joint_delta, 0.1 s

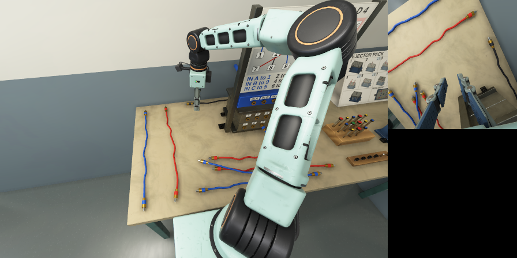R joints 40 47 63 92 -44 68 -43, 555 16 183, 0 2 -100, 97 -25 0, 30. Torso joints 408. Base. Head -9 50. Camera -4 123 689, 63 -10 -77, -16 -99 0

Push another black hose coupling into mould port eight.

R412557487384452564431500 B500500500
